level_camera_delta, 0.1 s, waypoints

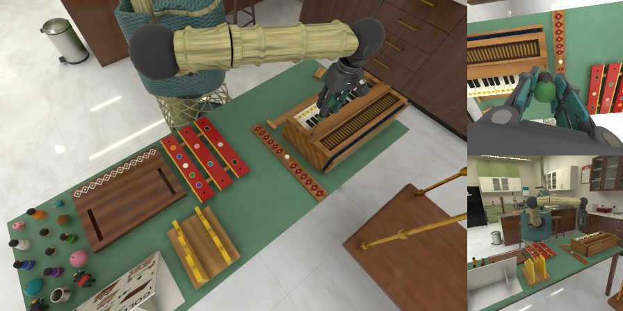R 303 568 506, 0 100 0, -98 0 -22, 30. Base. Camera 890, -1 87 49, 100 1 0

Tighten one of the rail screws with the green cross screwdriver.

R504500502501400500470 B500500500
